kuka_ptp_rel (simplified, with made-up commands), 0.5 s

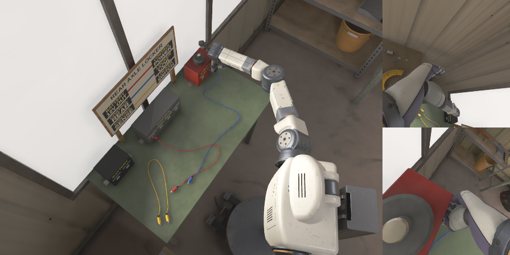R joints 37 73 -43 50 65 -74 98, 423 -758 808, 25 24 -94, -46 -82 -34, 7, tips 14 35 124, 23 59 125, 6 56 126, -10 42 56, -22 41 51. L joints 114 67 -55 124 76 -100 152, 468 280 1372, 79 -54 -28, -42 -82 38, 96, tips 15 12 123, 21 -106 124, 4 -106 125, -13 -107 122, -28 -104 102. Torso joints 678. Base. Camera 338 229 2265, 10 -39 -92, -99 -16 -4

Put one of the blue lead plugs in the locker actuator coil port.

R: PTP_REL {A1 -3.07, A2 2.44, A3 0.17, A4 2.70, A5 2.57, A6 0.32, A7 0.35}
R: GRIP(6.6)
R: SET_thumb({thumb_x -3.2, thumb_y -17.5, thumb_z 6.0})
R: SET_index({index_x 1.5, index_y 10.2, index_z 3.6})
R: SET_middle({middle_x 0.7, middle_y 10.2, middle_z 4.2})
R: SET_ring({ring_x 0.2, ring_y -1.0, ring_z 0.3})
L: PTP_REL {A1 0.28, A2 0.28, A3 0.30, A4 0.31, A5 0.41, A6 -0.24, A7 0.07}
SET_base({forward 0.4, left -0.2, turn_left 0.12})
